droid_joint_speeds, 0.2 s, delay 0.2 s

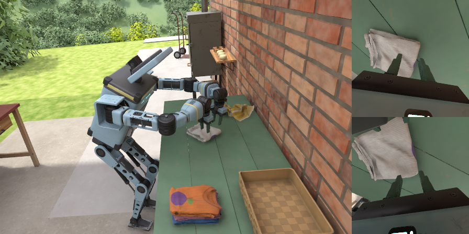R joints 113 11 -83 77 -92 87 12, 550 9 876, -3 15 -99, 80 -58 -12, 44. L joints 114 13 -81 59 85 -101 -80, 612 110 881, -13 4 -99, 81 -57 -13, 44. Torso joints 368. Base. Camera 828 -1437 1717, -28 85 -45, 96 26 -9

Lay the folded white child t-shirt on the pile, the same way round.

[-0.03, -0.01, -0.02, -0.05, -0.03, -0.03, -0.04, 0.60, -0.04, -0.04, -0.01, -0.10, -0.03, 0.05, -0.07, 0.60, 0.000, 0.000, 0.000, 0.00]
